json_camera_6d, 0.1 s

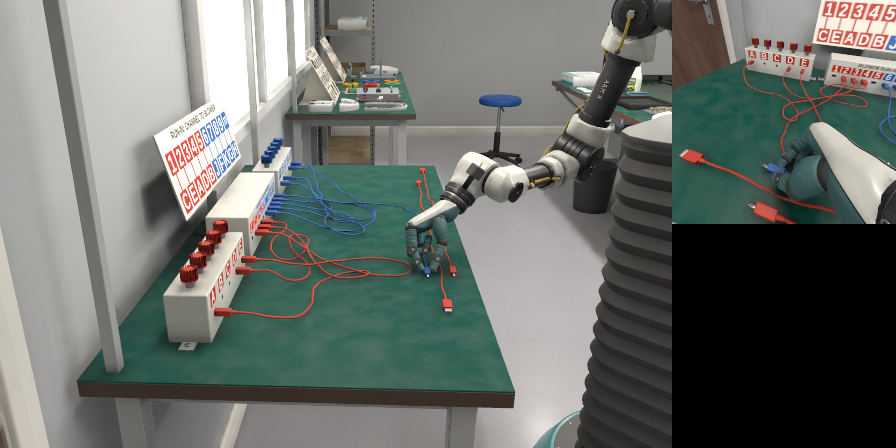R 177 83 1182, -2 98 -19, -100 -1 6, 0, tips 16 35 125, 16 56 125, 7 43 70, -10 40 62, -21 39 56. Base. Camera 507, -1 -94 -35
{"arm": {"position": [0.177, 0.083, 1.182], "rotation": [-0.054, -0.196, -0.979, -0.998, -0.011, 0.058], "gripper": 0.000, "thumb": [0.016, 0.035, 0.125], "index": [0.016, 0.056, 0.125], "middle": [0.007, 0.043, 0.070], "ring": [-0.010, 0.040, 0.062], "little": [-0.021, 0.039, 0.056]}, "base": [0.000, 0.000, 0.000]}

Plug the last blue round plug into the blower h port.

{"arm": {"position": [0.177, 0.082, 1.182], "rotation": [-0.054, -0.194, -0.979, -0.998, -0.012, 0.058], "gripper": 0.000, "thumb": [0.017, 0.055, 0.117], "index": [0.019, 0.038, 0.118], "middle": [0.007, 0.043, 0.067], "ring": [-0.010, 0.040, 0.059], "little": [-0.020, 0.039, 0.054]}, "base": [0.000, 0.000, 0.000]}
